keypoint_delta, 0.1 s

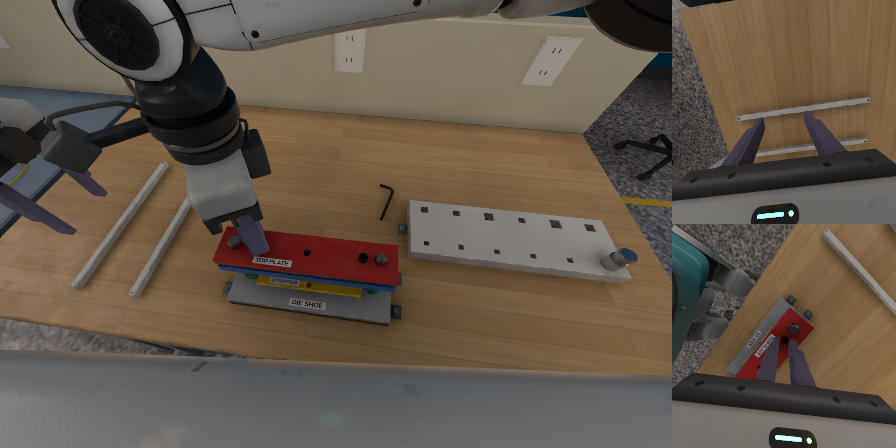R -112 314 186, 0 100 -1, -39 1 92, 18. L -449 361 276, 0 100 0, 14 0 99, 73. Camera 449, 0 83 56, 100 0 0

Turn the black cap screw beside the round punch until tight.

R499500501504500515496500489 L500500500
